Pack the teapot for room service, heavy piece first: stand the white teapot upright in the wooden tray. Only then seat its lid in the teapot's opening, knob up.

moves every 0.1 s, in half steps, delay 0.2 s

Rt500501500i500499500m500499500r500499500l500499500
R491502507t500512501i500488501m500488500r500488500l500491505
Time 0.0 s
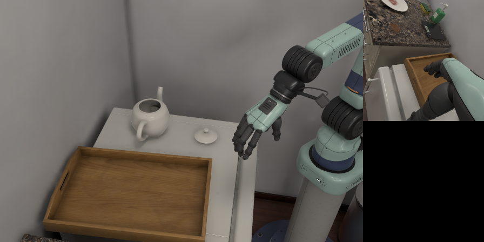C540 R551679440500600500418500443096t515488623i521606624m504606625r487607622l472604602e649615514

R478506519t500512501i500486501l500492504
R457512540498502502500t500514501i500487500m500488500r500489500
R435518558499504504500t500513500i500488500m500488500r500488500l501489503
R419522574497508506500t500512500i500489500m500488500r500488500l500489502
R410524581495510511500t500505500i500495500m500494500r500490500l500495501
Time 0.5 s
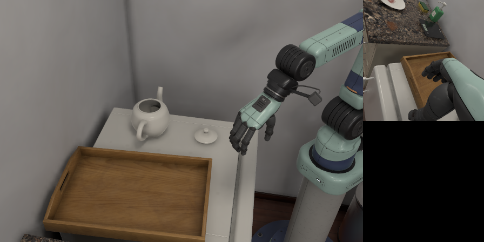C540 R546680445499600499417499444073t515503625i521589625m504592625r488593622l473593608e648615514

R411524585496512513500t500504500i500497500m500495500r500495500
R409526585496514513500t500503500i500498500m500499500l500499499
R409524585494514513500t500510499i500494499m500498499
R407524586494514513500t500503500i500498500m500498500
R409524585494514513500t500498500i500502500
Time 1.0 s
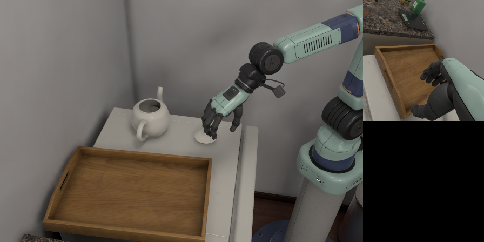C540 R526686464491600497413491451052t515514624i521580625m504582625r488581622l473583609e642614510

R409526583496514515500
R409526585496512515500
R409526583496512515500
R409524585494514513500
R409524583494514513500
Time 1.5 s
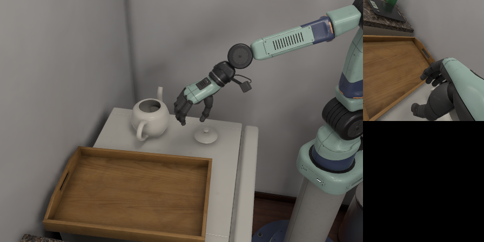C540 R505691483481598494410480461051t515514624i521580625m504580625r488581622l473583609e630614504

R409526583494514513500
R409526583494514515500
R409524583494514515500
R409524585496512513500
R411524583495510511500
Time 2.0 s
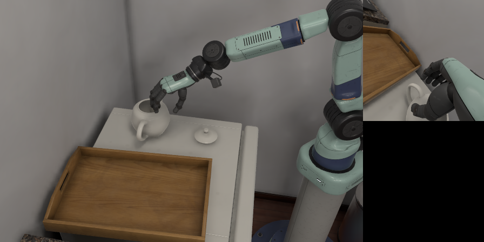C540 R483697502470595492409469472052t515514624i521581625m504580625r488581622l473583609e611618504

R412524581497510510500
R425520567
R441516553499504504500
R464510531
hold
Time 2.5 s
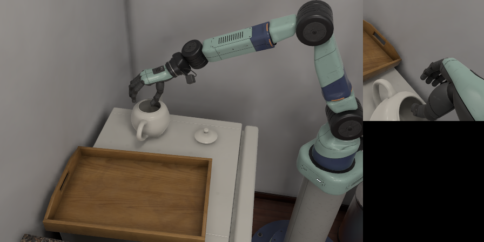C540 R464702520463592492410462479052t515514624i521581625m504580625r488581622l473583609e593625511

R496500503
hold
hold
R496512499t500505500i500495500m500495500r500495500l500494500
R490526499
R484542498t500505500i500495500m500495500r500495500l500495500
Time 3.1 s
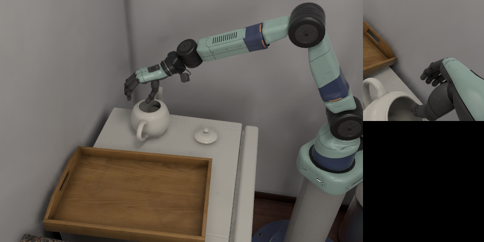C540 R460703523462592492410461480051t515514624i521580625m504580625r488581622l473583609e588628513

R482550499t500504500i500496500m500495500r500495500l500495500
R480550499t500504500i500496500m500495500r500495500l500495500
R481546497t500504500i500496500m500495500r500495500l500495500
R485536496t500504500i500496500m500495500r500495500l500495500
R490528497t500504500i500496500m500495500r500495500l500495500
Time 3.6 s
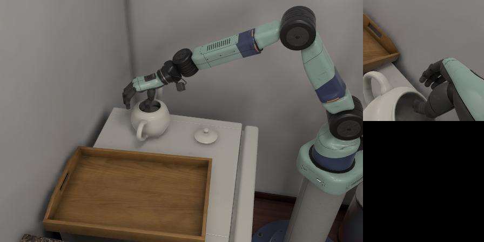C540 R457713523462592492410461480036t515521624i521572625m504571625r488572622l473573609e583631515

R494516499t500504500i500496500m500495500r500495500l500495500
R496508501t500504500i500496500m500495500r500495500l500495500
Rt500505500i500496500m500495500r500494500l500495500
Rt500505500i500496500m500495500r500494500l500495500
Rt500505500i500496500m500495500r500494500l500495500
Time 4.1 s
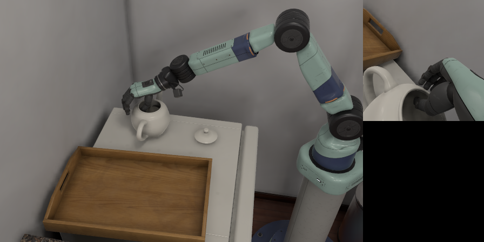C540 R455718522462592492410461480022t515527624i521566625m504563626r488564622l472565609e579634517

Rt500505500i500496500m500495500r500494500l500495500
Rt500505500i500496500m500494500r500494500l500495500
Rt500505500i500495500m500494500r500494500l500495500
Rt499505500i500495500m500495500l500495500
Rt499505500i500495500
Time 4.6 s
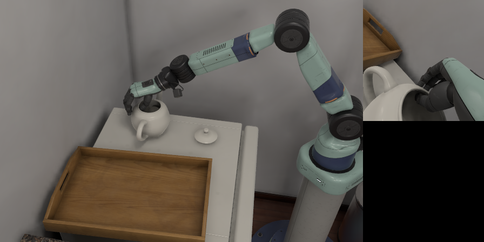C540 R455718523462592492410461480007t516535625i521560625m504554626r488554622l472557609e579634517

Ri500495500m500499499
Rt500500499i500495500m500500499
Rt501509497i500498499m500496498r500496500l500497500
Rt502521492i499493496m500493497
Rt504531486i499487493m501490495
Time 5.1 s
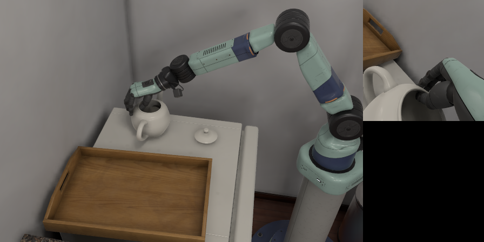C540 R455717523462592492410461480001t515537625i521553626m504553626r488551622l472552609e579634517

Rt504531485i499485493m501490495
Rt504529486m501489495r501495497
hold
Rm501489494
hold
hold
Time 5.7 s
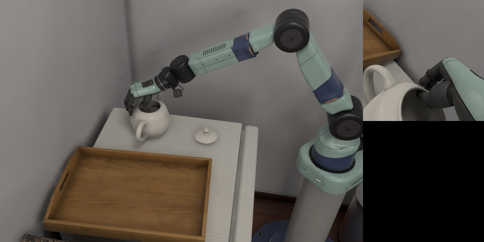C540 R455718523462592492410461480000t515541624i522553625m504552626r487548622l472550609e579634517

hold
R502486500
R502472498
R499450492
R498434482
R496422458
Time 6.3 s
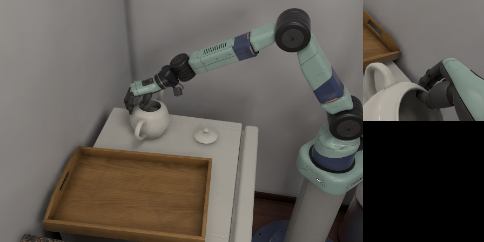C540 R455715522462592491410461480000t516541624i522554625m505552626r488546621l472550609e580634516

R495424432
R491440408
R488460397
R487478391t501529486i498483492r500499500
R486488387
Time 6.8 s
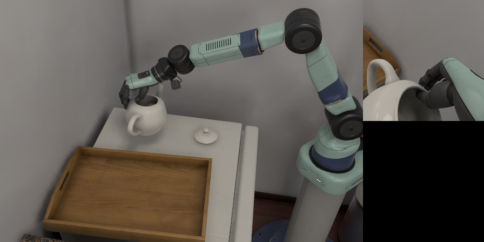C540 R453700509461592491410460480000t516541624i522554625m505552626r488545621l472550609e584630508

R488496387
R486498385
R486498385e493520418
R486498385501500496500e494526412
R488498387e494530412
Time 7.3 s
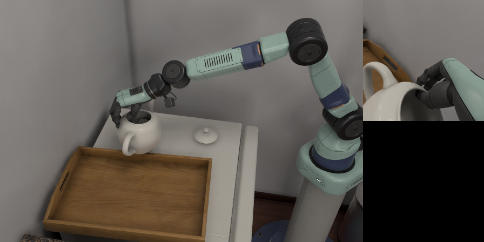C540 R449699483461592491410460480000t517540624i527553625m505551626r487546621l472550609e584631495

R488502387e494534412
R488510389i493483492e494540414
R487520391e493546418
R489536407e489544433
R492548428t501528486i501483492r501498499e487540449
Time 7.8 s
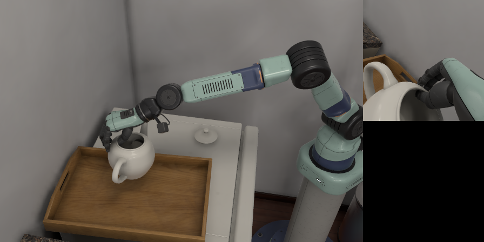C540 R446700457462592492410461480000t516541624i521554625m505551626r487546621l472550609e582638476

R496550458e488528471
R499542480e488518490
R499524496e492508499
Re496504501
Rt499527487
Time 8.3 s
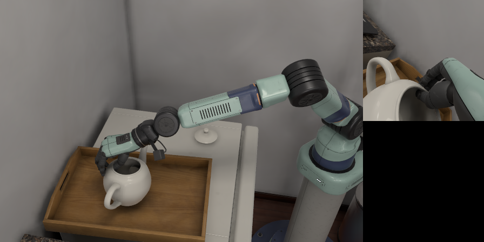C540 R444710444462592492410461480000t517541624i521555625m505551625r488545621l472550609e579646466

R502498502
hold
hold
R500500500507500495500
R500504498515500492500e504526457
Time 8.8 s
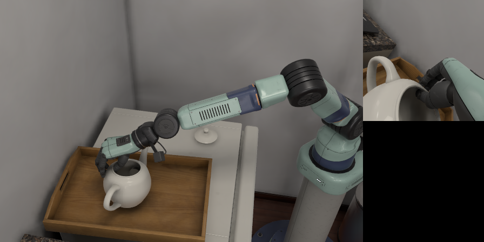C540 R444711444462592492410461480000t517541624i521555625m505551625r488545621l472550609e579646466

R499506496521500491500t498527487i498482491m500490495r500498498e506536445
R501506496523500491500
hold
hold
R500498502r501496498
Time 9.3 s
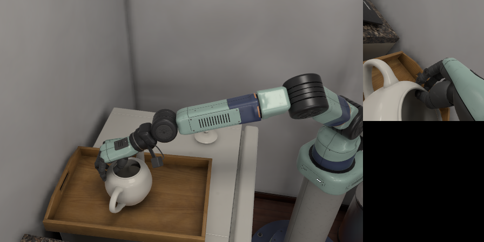C540 R444713444466594503409468475000t518541624i529552625m506551626r488545620l472550609e579651458

R500498500502500498500
Ri491482491m499491495
hold
hold
R502502500
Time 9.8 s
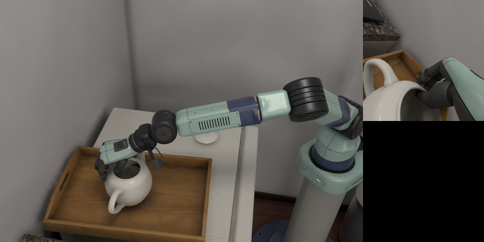C540 R444713444466594505409468475000t517541624i524554625m505551626r488544620l472550609e579653457

R502508502
R502512502t498527487i499481491r501499500
R500510500
R500504500
hold
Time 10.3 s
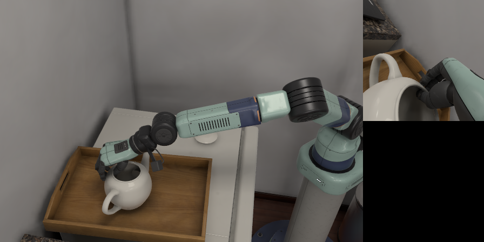C540 R444715444466594505409468475000t516541624i520555625m504550625r488543619l472550609e579653457

hold
R500496500
hold
hold
hold
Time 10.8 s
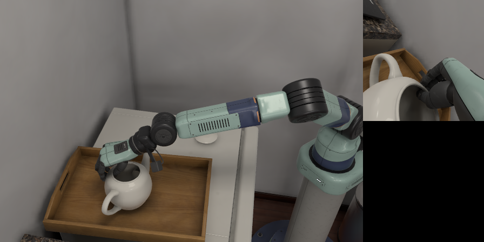C540 R444715444467594505408469475000t516541624i519555625m504550625r489543620l472550609e579653456

R500500500500500500500t498516493i500488495m501495497r500499499
Rt500503499i500498499m500499499r500499500
R500500500500500500500t500498500i500502500m500502500r500502500l500502500
Rt500497500i500504500m500504500r500504500l500504500
Rt499493500i500507500m500513501r500512501l500508500
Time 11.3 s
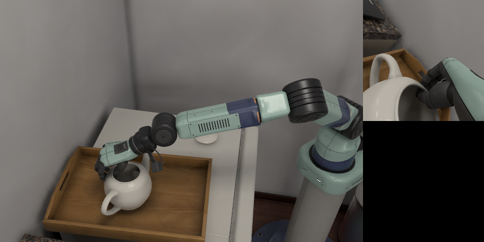C540 R444715444466594505409468475000t516540624i519556625m504551625r489543620l472550609e579653456

Rt499486500i501513500m500513499r500516502l500516500
Rt499489500i501508500m500511500r499517502l500512500
Rt500494500i501503500m500505500r499511501l500508500
Rt500499500r499507500l501505500
hold
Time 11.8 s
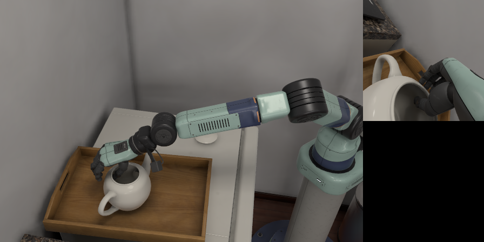C540 R444715444466594505408468475026t515527624i520568625m504566625r488563622l472565609e579653456

Ri500499500
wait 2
R506490499t500490500i500510500m500510500r500510500l500510500
R512476500t500488500i500513500m500512500r500511500l500512500
R520460499r500510500
R526448500l500504500
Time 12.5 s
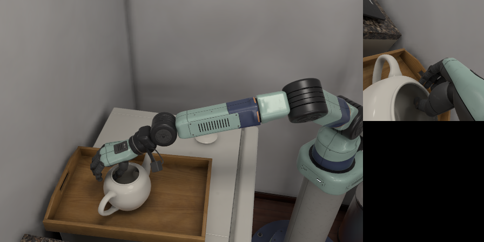C540 R444715444466594505408469475030t515524624i521569625m504570626r487570622l473572609e579653456

R539430505
R553420519
R569440543499500496500
R578470566499500494500
R582496583499498490500
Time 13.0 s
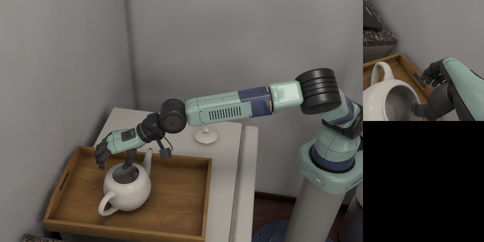C540 R451702445466594505409468475050t515515624i521580625m504579625r487580622l473582609e587645457

R585508587498498486500e553438561
R581514592498498484500
R581516588498500484500
R581514590500500486500
R583514589500500486500
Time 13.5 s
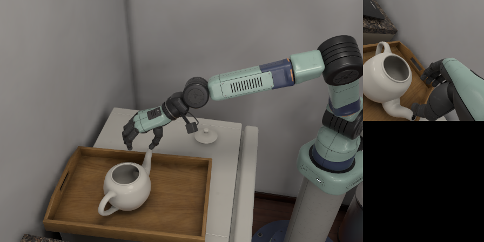C540 R470700462473596503407475475050t515515624i521580625m504579625r487580622l473582609e601629470

R581514592498498484500
R581516590498498484500
R579516590498498484500
R581516590500500484500e543480545
R579520590500500484500e540484539
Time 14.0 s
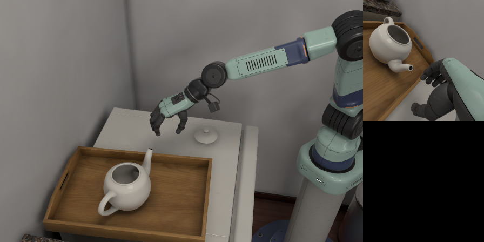C540 R490703483484599502405485474050t515515624i521580625m504579625r487580622l473582609e612620485

R579524588500500486500e538486537
R577532588498498486500
R576540584498498486500
R567556575
R555568559499500494500
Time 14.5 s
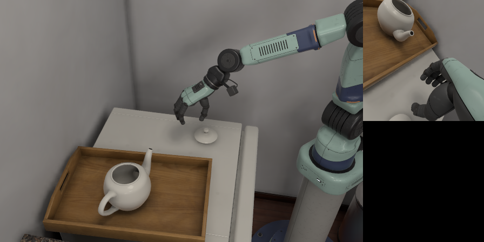C540 R509708503495600501404495474050t515515624i521580625m504579625r487580622l473582609e621616495

R536568537
R517556520
R505534507
hold
hold
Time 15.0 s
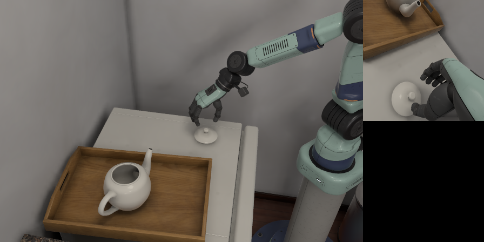C540 R520722515500600500404500473050t515515624i521580625m504579625r487580622l473582609e619616498

hold
R500508500t500506500i500495500m500495500r500495500l500496500
R502518500
R502528500t500505500i500495500m500495500r500495500l500496500
R502532500t500504500i500495500m500495500r500495500l500496500
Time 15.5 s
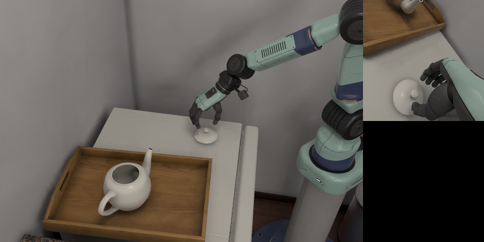C540 R520724516500600500404500473044t515518624i521577625m504576625r487577622l473580609e618616498

R500532500i500495500m500495500r500495500l500496500
R500526500t500503500i500495500m500495500r500495500l500496500
R500518500t500503500i500495500m500495500r500495500l500496500
Rt500503500i500495500m500495500r500495500l500495500
R500502500t500504500i500495500m500495500r500495500l500495500
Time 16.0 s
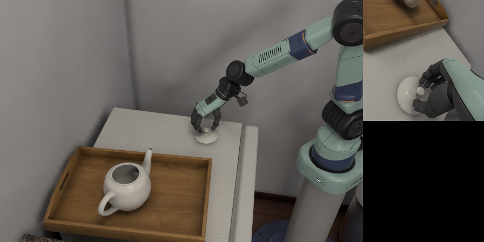C540 R520731515500600500404500473031t515523624i521569625m504569625r487569622l473573609e613617498

Rt500504500i500495500m500495500r500495500l500495500
Rt500504500i500495500m500495500r500495500l500495500
Rt500504500i500495500m500494500r500495500l500495500
Rt499504500i500495500m500494500r500495500l500494500
Rt499504500i500494500m500494500r500495500l500494500
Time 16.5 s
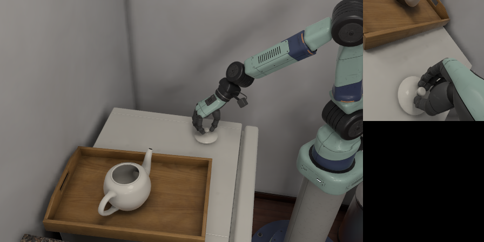C540 R520732515500600500404500473017t516529624i521561626m504560626r487561622l472565609e612618498

Rt500503499i500498499m500499499r500494500l500492500
Rt501510497i500496498m500498498
Rt502517495i500494497m500497498
Rt502517495i500492497m501495498
Rt501517495i499490497m501494498r500499500l500499500
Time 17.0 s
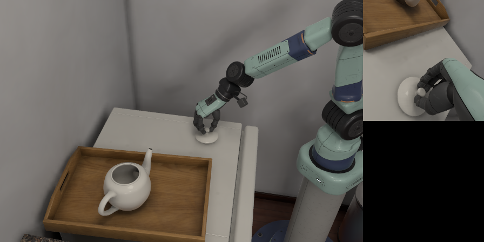C540 R520731515500600500404500473013t515531624i521559625m504558626r487553622l472555610e612618498

R500496500m501493497
R500482500m500493497
R500464498
R495434493
R488412486
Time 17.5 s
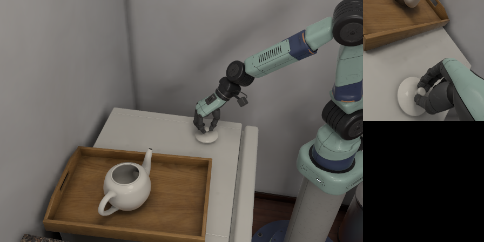C540 R520730515500600500404500473012t516532624i520559626m504558626r487552622l472554609e613617498

R476398473
R464400459
R452412442e510500484
R442426429
R434444418
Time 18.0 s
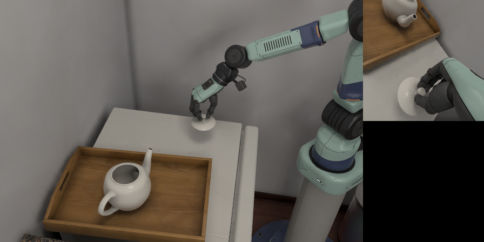C540 R516710510500600500404500473012t516532624i520559626m504558626r487552622l472554609e624615499

R427458413
R425472410
R422480408500500500500
R424484408
R422486408
